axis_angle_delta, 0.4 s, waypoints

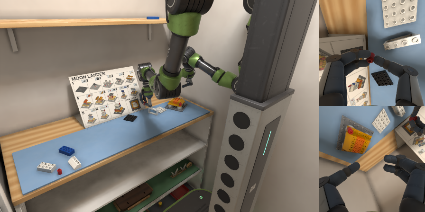R 473 -158 172, 51 13 -85, 42 83 38, 49, tips 0 -34 130, 12 32 131, -12 32 131. L 554 47 67, 37 -8 -93, -92 11 -38, 5, tips 0 11 129, 12 -11 130, -12 -11 130. Base. Camera -396 727 626, 69 -58 -44, -63 -77 3

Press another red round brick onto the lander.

right position: -7.3 -0.7 0.0; rotation: -0.41 0.40 0.82 45.0; gripper: 4.9; thumb: 0.0 0.0 0.0; index: 0.0 0.0 0.0; middle: 0.0 0.0 -0.1
left position: -4.0 -13.8 -0.7; rotation: -0.02 0.45 0.90 27.3; gripper: 0.0; thumb: 0.0 -0.4 -0.2; index: 0.0 0.4 -0.2; middle: 0.0 0.5 -0.3
base: 0.0 0.0 0.0
